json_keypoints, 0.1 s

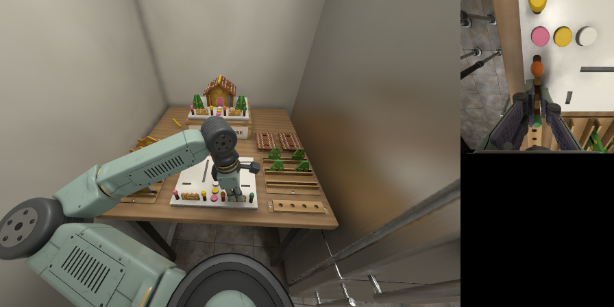R 517 -20 58, 0 -19 -98, 100 -5 0, 8. Base. Head 0 43. Camera 239 0 503, 73 0 -68, 0 -100 0
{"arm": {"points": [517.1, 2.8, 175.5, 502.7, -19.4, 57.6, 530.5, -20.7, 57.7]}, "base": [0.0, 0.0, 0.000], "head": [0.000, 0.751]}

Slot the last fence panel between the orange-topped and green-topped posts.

{"arm": {"points": [517.0, 2.9, 175.5, 496.2, -19.1, 57.6, 537.0, -21.0, 57.8]}, "base": [0.1, 0.0, 0.000]}
